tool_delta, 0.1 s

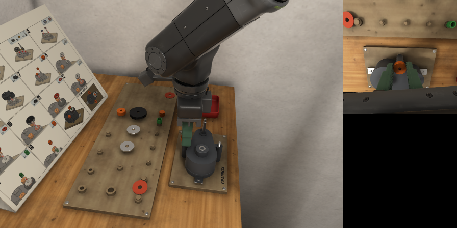R 44 435 483, 0 100 0, 3 0 100, 24. Camera 498, 2 61 79, 100 -2 0

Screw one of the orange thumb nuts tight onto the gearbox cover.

R500501500500500554476
